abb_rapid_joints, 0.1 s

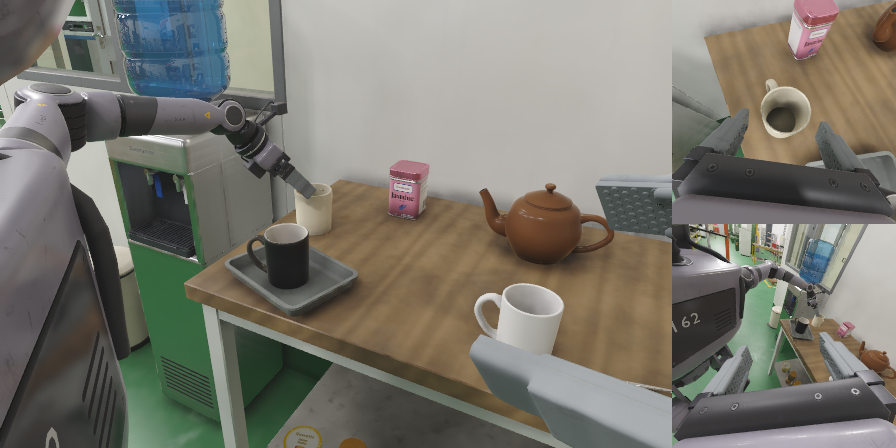R joints 66 27 -25 98 -56 87 -58, 377 -71 374, -31 91 -27, 82 40 41, 94. L joints 56 99 -69 72 -66 39 -22, 411 723 118, 65 14 -75, 22 -98 0, 94. Torso joints 342. Camera 232 -209 488, 24 86 -44, 96 -27 -1
T_ROB_R: MoveAbsJ [65.6,26.7,-24.6,98.3,-55.8,87.5,-57.9], vmax, fine, tool0;
T_ROB_R: g_MoveTo 94.0;
T_ROB_L: MoveAbsJ [55.9,98.9,-69.0,72.1,-66.3,39.5,-22.1], vmax, fine, tool0;
T_ROB_L: g_MoveTo 93.6;
Set_torso [341.7];

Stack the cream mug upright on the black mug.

T_ROB_L: MoveAbsJ [54.9,92.4,-69.4,65.5,-66.4,37.9,-24.0], vmax, fine, tool0;
